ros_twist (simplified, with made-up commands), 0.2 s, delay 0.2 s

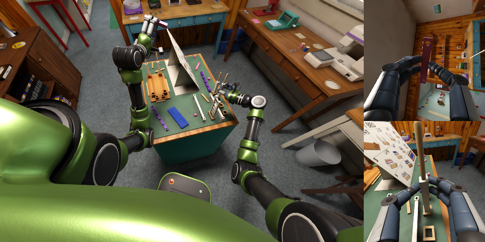R 719 -53 154, 80 52 -30, 54 -84 0, 11, tips 0 -14 145, 12 14 147, -12 14 147. L 665 316 466, 94 -7 33, 34 18 -92, 12, tips 0 15 144, 12 -13 146, -12 -14 146. Base. Camera 97 20 735, 47 15 -87, 30 -96 0

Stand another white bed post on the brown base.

right_twist: {linear: {x: 0.000, y: 0.000, z: 0.002}, angular: {x: 0.01, y: -0.03, z: 0.00}}
right_gripper: {position: 0.000}
right_thumb: {thumb_x: 0.000, thumb_y: 0.000, thumb_z: 0.000}
right_index: {index_x: 0.000, index_y: 0.000, index_z: 0.000}
right_middle: {middle_x: 0.000, middle_y: 0.000, middle_z: 0.000}
left_twist: {linear: {x: 0.000, y: 0.000, z: 0.000}, angular: {x: 0.00, y: 0.00, z: 0.00}}
left_gripper: {position: 0.000}
left_thumb: {thumb_x: 0.000, thumb_y: 0.000, thumb_z: 0.000}
left_index: {index_x: 0.000, index_y: 0.000, index_z: 0.000}
left_middle: {middle_x: 0.000, middle_y: 0.000, middle_z: 0.000}
cmd_vel: {linear: {x: 0.000, y: 0.000}, angular: {z: 0.00}}
